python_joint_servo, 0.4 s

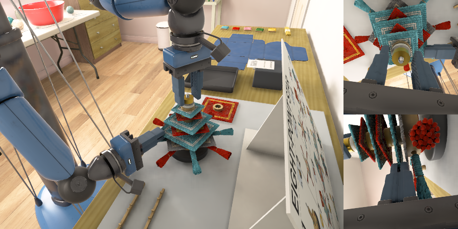R joints 14 8 39 100 -79 135, 469 -93 79, 49 87 0, 0 0 -100, 3. L joints -30 30 70 0 -100 170, 540 -52 181, 0 0 -100, -65 -76 0, 38. Torso joints 816. Base. Camera 664 -502 473, -28 75 -59, 95 31 -6
right.servo_j([0.252, 0.132, 0.679, 1.751, -1.381, 2.362])
right.gripper.move(0.003)
left.servo_j([-0.527, 0.523, 1.229, 0.000, -1.753, 2.967])
left.gripper.move(0.038)
torso.move(0.816)
base.move(0.000, 0.000, 0.000)

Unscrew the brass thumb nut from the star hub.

right.servo_j([0.251, 0.106, 0.741, 1.745, -1.375, 2.397])
right.gripper.move(0.000)
left.servo_j([-0.503, 0.493, 1.362, 0.020, -1.833, 2.807])
